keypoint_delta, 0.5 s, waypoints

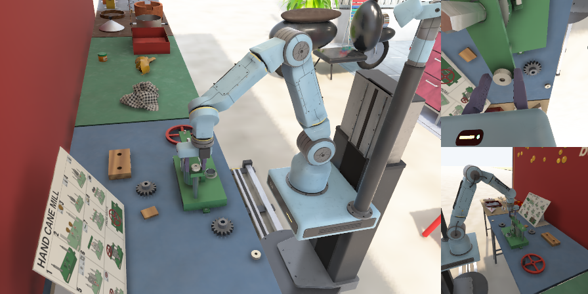R -26 684 886, -1 100 0, 97 1 25, 41. Base. Camera 1650, 3 57 82, 100 -5 0

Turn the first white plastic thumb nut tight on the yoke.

R491500507527500476474499526 B500500500
